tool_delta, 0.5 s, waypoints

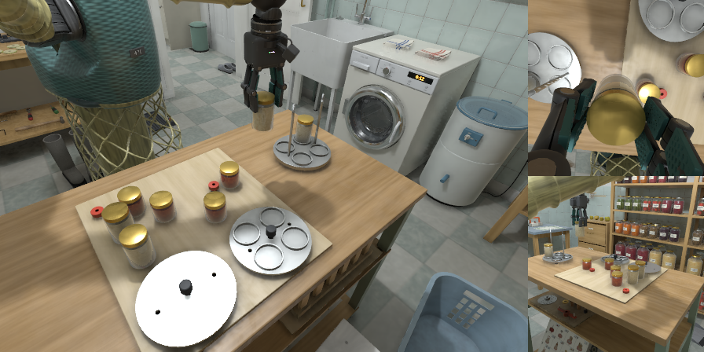R 9 305 639, 0 100 0, -87 0 -50, 54. Base. Camera 565, 2 65 76, 100 -3 0

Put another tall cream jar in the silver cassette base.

R489312456500501498492 B500500500
